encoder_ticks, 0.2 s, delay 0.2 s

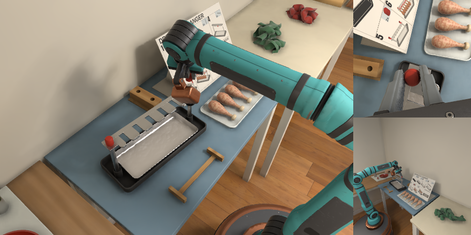R joints -9 -12 100 -27 82 -110, 574 -20 241, 25 -41 -88, -86 -51 0, 23. Camera 55 539 838, 49 -47 -73, -69 -72 0
1945,1907,3186,1742,2978,799,23

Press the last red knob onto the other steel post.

1950,1903,3202,1740,2970,804,0
